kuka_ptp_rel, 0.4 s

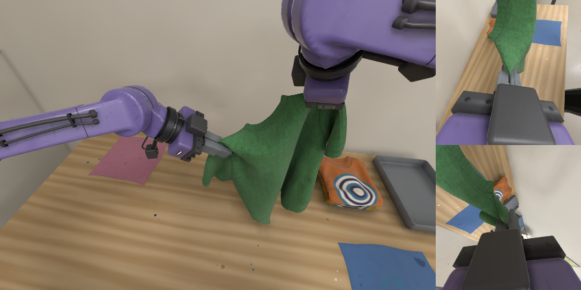R joints 141 30 80 102 -34 -134 37, 477 -138 483, 53 -37 -77, 79 -12 60, 7. L joints 120 60 76 123 -46 -47 -22, 458 42 351, 25 -76 -60, -96 -12 -25, 6. Torso joints 741. Base. Head 8 44. Camera 131 11 681, 71 10 -69, 14 -99 0

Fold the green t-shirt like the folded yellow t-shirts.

R: PTP_REL {A1 -2.00, A2 2.40, A3 3.35, A4 3.37, A5 0.31, A6 0.79, A7 -1.02}
R: GRIP(7.1)
L: PTP_REL {A1 6.98, A2 1.27, A3 0.57, A4 0.83, A5 -0.22, A6 -11.25, A7 7.44}
L: GRIP(0.5)
